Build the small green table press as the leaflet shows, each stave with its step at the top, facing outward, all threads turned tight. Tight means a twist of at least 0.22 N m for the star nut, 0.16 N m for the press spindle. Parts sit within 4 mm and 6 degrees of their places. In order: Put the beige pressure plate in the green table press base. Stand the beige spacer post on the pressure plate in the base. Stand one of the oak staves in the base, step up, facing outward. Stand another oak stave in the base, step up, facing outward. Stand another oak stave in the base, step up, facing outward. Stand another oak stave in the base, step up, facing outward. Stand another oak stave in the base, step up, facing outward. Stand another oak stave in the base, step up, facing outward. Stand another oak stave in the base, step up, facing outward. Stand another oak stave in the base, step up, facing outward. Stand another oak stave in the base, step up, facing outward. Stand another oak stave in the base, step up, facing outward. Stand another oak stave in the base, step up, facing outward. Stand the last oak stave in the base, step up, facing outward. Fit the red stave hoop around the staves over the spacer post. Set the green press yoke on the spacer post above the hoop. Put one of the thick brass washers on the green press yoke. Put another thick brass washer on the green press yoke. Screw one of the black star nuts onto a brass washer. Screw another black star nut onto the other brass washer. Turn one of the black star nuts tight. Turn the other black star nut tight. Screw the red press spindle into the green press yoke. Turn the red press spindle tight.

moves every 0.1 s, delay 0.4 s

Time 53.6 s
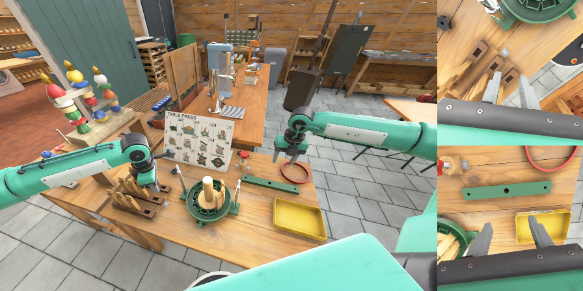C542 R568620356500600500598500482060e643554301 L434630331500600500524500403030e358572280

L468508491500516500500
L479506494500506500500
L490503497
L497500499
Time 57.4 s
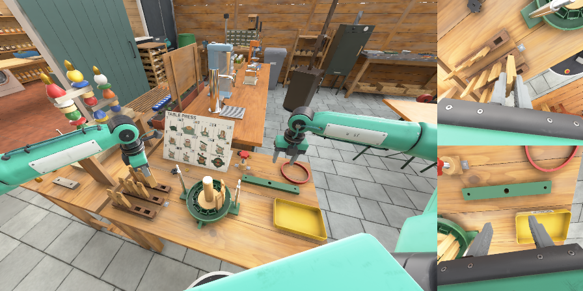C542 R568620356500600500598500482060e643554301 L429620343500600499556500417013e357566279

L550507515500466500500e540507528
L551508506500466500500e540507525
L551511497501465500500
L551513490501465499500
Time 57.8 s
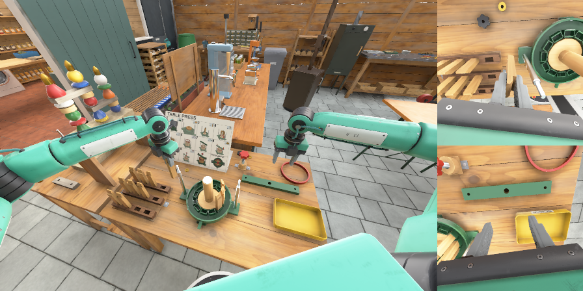C542 R568620356500600500598500482060e642554301 L448622355500600500590500456013e373568296

L550515485500466499500
L548515484500466499500
L546516483500467499500
L542516484500469499500
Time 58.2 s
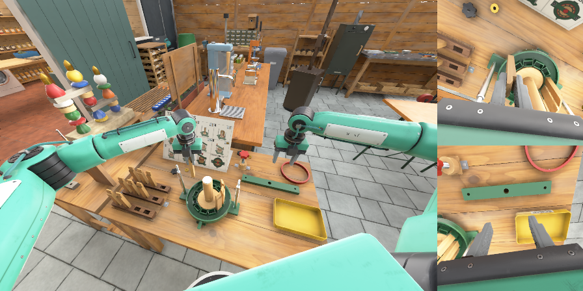C542 R568620356500600500598500482060e642554300 L470626357499600500600501506013e390570307

L531513487500476500500e525510505
L520508491501484500500
L509503495
L502501497500498499500
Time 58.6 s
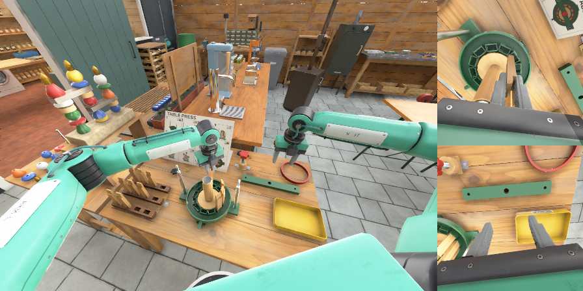C542 R568620356500600500598500482060e642554301 L491633351500600499585500553013e405578312

hold
hold
L500503499
L500507500500499500500
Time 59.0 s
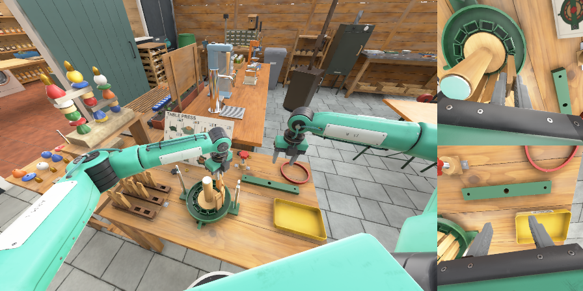C542 R568620356500600500598500482060e642554301 L499637348500600500573500568013e412581313

L499510499
L499510499
L499512499
L499512499
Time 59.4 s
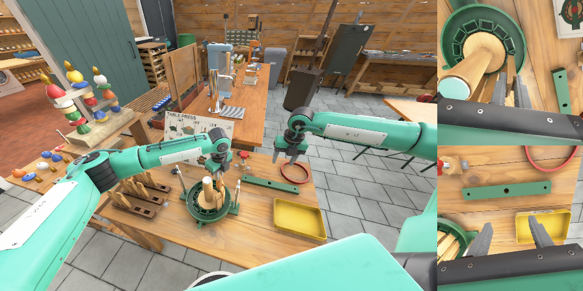C542 R568620356500600500598500482060e642554301 L499638348500600500573500569013e412582313

L499507499
hold
hold
L499501498500500500514
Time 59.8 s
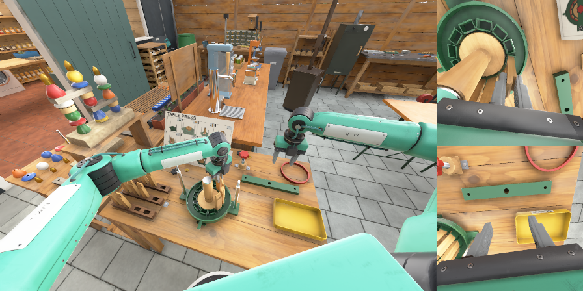C542 R568620356500600500598500482060e642554301 L499643348500600500572500569013e413585312

hold
hold
L500498499
L500491499
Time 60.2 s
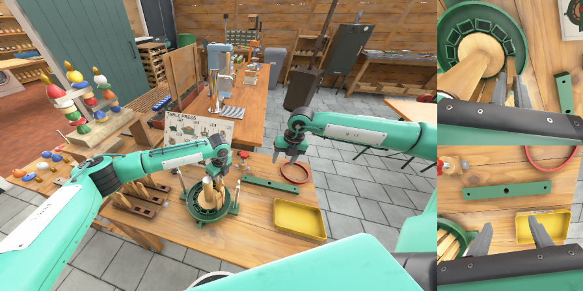C542 R568620356500600500598500482060e642554301 L499644348500600500572500569016e413586312

L499480499
L497473499
L495474501
L485479504500498500500e489488500
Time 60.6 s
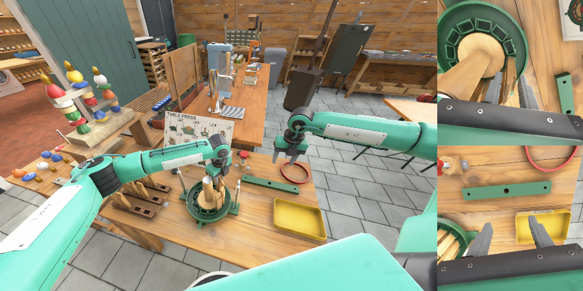C542 R568620356500600500598500482060e642554301 L499645348500600500572500569027e413586312

L470485509500495500500e480489497
L457488513500493500500e470492492
L451491513500492500500e466493489
L449492512500491500500
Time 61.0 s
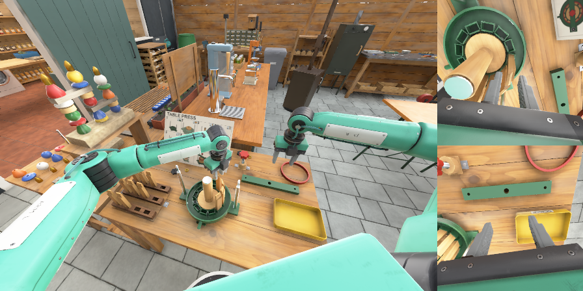C542 R568620356500600500598500482060e642554301 L497635349500600500572500569027e412582313

L448494510500491500500
L447495506500491500500
L446497503500491500500
L446499498500491500500
